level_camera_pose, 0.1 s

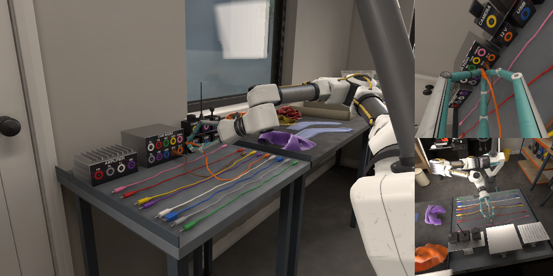R -59 281 957, -77 40 50, 34 92 -22, 8, tips 0 -13 198, 9 5 199, -6 3 198. Base. Camera 357, 0 26 97, 100 0 0
R485570489423540550534592478008t500500500i500500500m500500500 B500500500

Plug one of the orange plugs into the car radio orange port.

R485578498430538561529592475000t500510497i485489494m515495494
